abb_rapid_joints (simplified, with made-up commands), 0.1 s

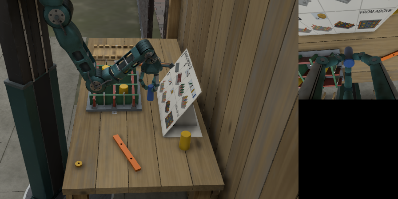R joints -30 16 118 32 -105 142, 385 241 190, 1 -1 -100, -9 -100 0, 22, tips 0 -18 152, 18 10 152, -17 10 152. Torso joints 748. Base. Camera 889 -981 1054, -31 75 -58, 91 41 5
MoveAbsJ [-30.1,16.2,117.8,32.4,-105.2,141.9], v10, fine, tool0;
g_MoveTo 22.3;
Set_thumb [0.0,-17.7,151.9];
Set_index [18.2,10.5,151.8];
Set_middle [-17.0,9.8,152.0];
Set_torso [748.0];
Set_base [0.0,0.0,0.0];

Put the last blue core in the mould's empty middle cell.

MoveAbsJ [-39.5,14.4,120.6,31.9,-105.4,144.0], v400, fine, tool0;
g_MoveTo 7.2;
Set_thumb [0.0,5.1,139.0];
Set_index [-10.7,-5.5,132.8];
Set_middle [11.8,-6.1,132.1];
